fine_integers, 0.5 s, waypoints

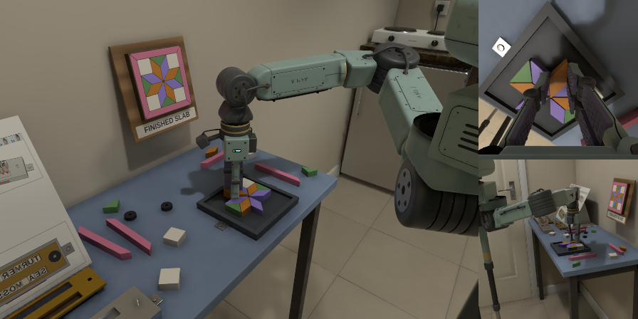R 613 111 47, 0 0 -100, 88 -48 0, 24. Base. Camera 71 487 486, 71 -51 -48, -58 -82 2
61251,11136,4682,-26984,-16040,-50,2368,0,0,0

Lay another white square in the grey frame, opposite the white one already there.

61254,11149,4694,-27042,-15995,-3,3884,8,-10,-1
